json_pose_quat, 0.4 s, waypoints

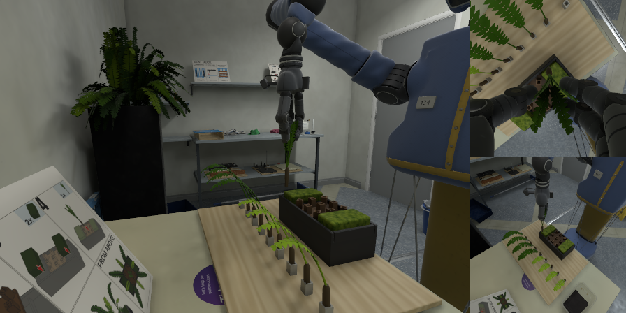R 662 -61 1070, 0 -2 -100, -72 -70 1, 26, tips 0 -24 176, 15 24 178, -15 25 178. Base. Camera 992 533 1132, -27 -94 -19, -96 28 -2
{"arm": {"position": [0.662, -0.061, 1.070], "rotation": [0.009, 0.921, -0.389, 0.006], "gripper": 0.026, "thumb": [0.000, -0.024, 0.176], "index": [0.015, 0.024, 0.178], "middle": [-0.015, 0.025, 0.178]}, "base": [0.000, 0.000, 0.000]}

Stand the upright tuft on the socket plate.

{"arm": {"position": [0.617, 0.015, 1.065], "rotation": [0.006, 0.923, -0.385, 0.001], "gripper": 0.012, "thumb": [0.000, -0.018, 0.174], "index": [0.015, 0.019, 0.176], "middle": [-0.015, 0.021, 0.176]}}
